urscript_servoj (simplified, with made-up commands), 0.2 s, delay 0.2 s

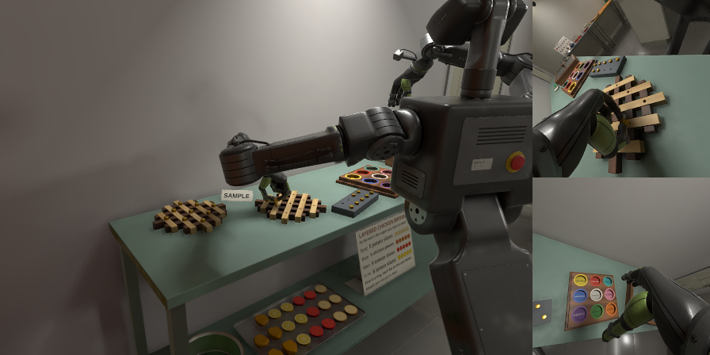R joints 117 36 -84 109 -98 93 -108, 464 -103 328, 1 0 -100, 100 0 1, 96, tips 15 -12 123, 21 106 124, 4 106 125, -13 107 122, -28 104 102. L joints 37 74 -42 91 117 -82 -88, 380 371 38, 1 -4 -100, 9 99 -4, 2, tips 17 -34 107, 19 -57 109, 7 -45 63, -10 -43 56, -22 -42 51. Torso joints 416. Base. Camera -663 638 484, 92 -21 -32, -22 -98 0
right: servoj([2.0443, 0.6368, -1.4616, 1.9077, -1.7068, 1.6208, -1.8829])
right: rq_move(0)
right: set_thumb([0.015, -0.012, 0.123])
right: set_index([0.021, 0.106, 0.124])
right: set_middle([0.004, 0.106, 0.125])
right: set_ring([-0.013, 0.107, 0.122])
right: set_little([-0.028, 0.104, 0.102])
left: servoj([0.6411, 1.2959, -0.7335, 1.5952, 2.0350, -1.4332, -1.5339])
left: rq_move(249)
left: set_thumb([0.017, -0.034, 0.107])
left: set_index([0.019, -0.057, 0.109])
left: set_middle([0.007, -0.045, 0.063])
left: set_ring([-0.010, -0.043, 0.056])
left: set_little([-0.022, -0.042, 0.051])
set_torso([0.416])
set_base([0.000, 0.000, 0.0000])

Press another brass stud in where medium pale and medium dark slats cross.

right: servoj([2.0441, 0.6359, -1.4619, 1.9067, -1.7070, 1.6207, -1.8831])
left: servoj([0.6294, 1.2896, -0.7373, 1.5869, 2.0291, -1.4230, -1.5467])
left: rq_move(255)
left: set_thumb([0.020, -0.053, 0.095])
left: set_index([0.022, -0.037, 0.095])
left: set_ring([-0.011, -0.042, 0.056])
set_base([0.000, 0.000, 0.0001])
